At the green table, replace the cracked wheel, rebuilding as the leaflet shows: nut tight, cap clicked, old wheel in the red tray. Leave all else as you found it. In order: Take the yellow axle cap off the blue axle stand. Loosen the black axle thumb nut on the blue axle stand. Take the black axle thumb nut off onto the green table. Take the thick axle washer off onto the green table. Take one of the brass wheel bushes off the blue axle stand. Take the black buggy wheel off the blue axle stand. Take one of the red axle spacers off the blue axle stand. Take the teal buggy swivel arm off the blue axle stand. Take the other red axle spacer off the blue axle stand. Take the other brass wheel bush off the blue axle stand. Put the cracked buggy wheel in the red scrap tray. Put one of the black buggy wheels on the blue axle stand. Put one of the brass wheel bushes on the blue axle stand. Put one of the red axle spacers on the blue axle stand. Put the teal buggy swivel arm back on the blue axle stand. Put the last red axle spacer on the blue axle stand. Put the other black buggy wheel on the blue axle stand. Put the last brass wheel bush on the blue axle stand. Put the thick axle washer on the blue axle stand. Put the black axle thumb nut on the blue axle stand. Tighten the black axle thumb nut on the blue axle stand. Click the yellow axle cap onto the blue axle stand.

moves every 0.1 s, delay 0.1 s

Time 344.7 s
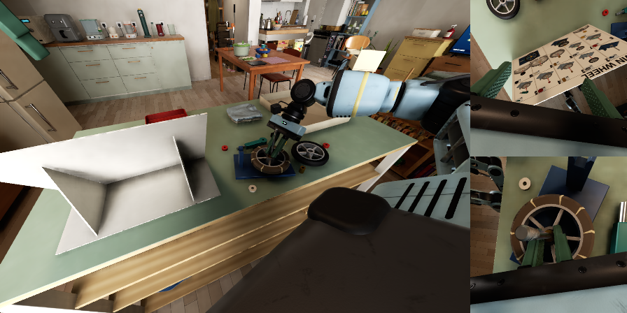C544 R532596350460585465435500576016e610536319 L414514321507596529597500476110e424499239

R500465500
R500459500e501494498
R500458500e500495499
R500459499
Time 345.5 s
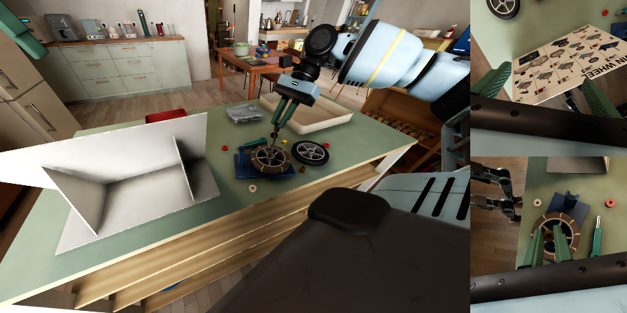C544 R531566350459585466436500576016e610529318 L414514321507595529597500476110e425499239

R500494500
hold
hold
hold
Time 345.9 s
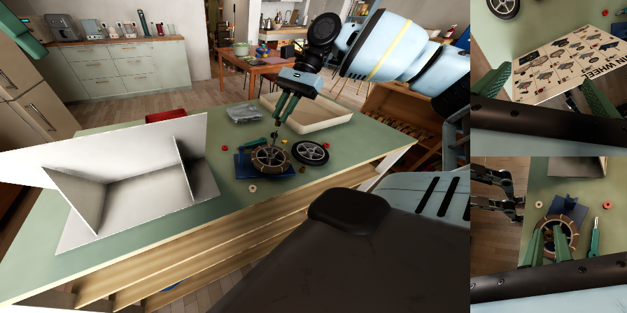C544 R531562350459585466436500576016e610528318 L414514321507596529597500476110e425499239

R497498506500501500500
R493498514500502500500
R487507525500503500500
R482518533500505500500
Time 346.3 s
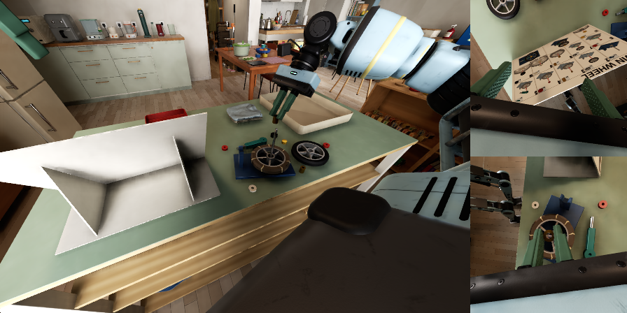C544 R529562354459585467437500578016e608526319 L414514321507596529597500476110e425499239

R480526538500508500500
R480531539500509500500
R481534538500509501500
R481536537501510501500
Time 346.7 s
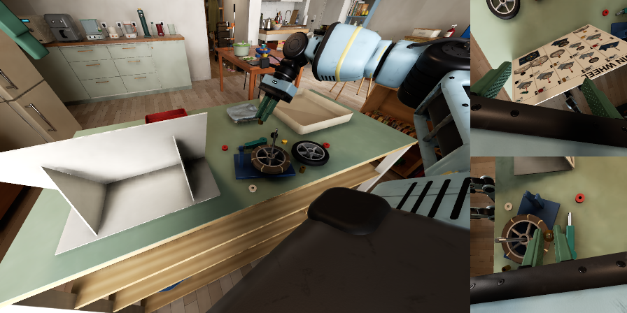C544 R521574371456585471446501584016e595524326 L414514321507596529597500476110e425499239

R481537537501510500500
R482538535500509500500
R485539530500508501500
R488539525501507501500
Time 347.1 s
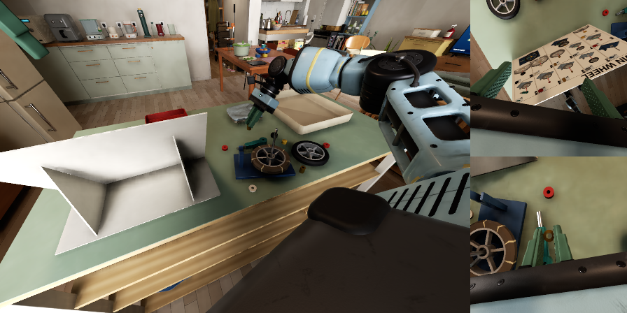C544 R514590386452585477457501590016e580529333 L414514321507596529597500476110e425499239

R492535516501504500500
R496530507
R499522502500501500500
R500513501
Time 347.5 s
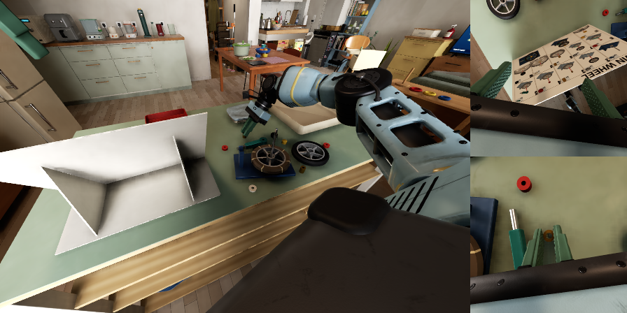C544 R511605392451585479462500592016e571538336 L414514321507596529597500476110e425499239

R500506500
hold
hold
R501503500500500500515
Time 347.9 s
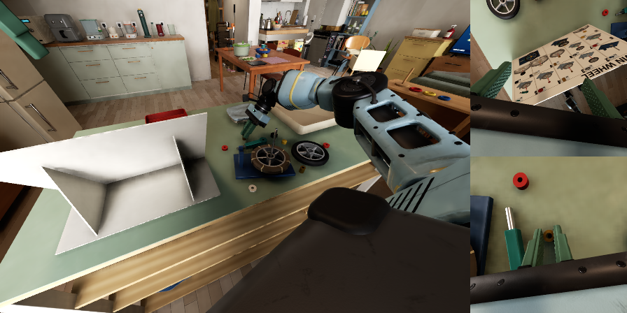C544 R511606392451585480462500593016e570540336 L414514321507595529597500476110e425499239

hold
hold
hold
R500498499
R500490499
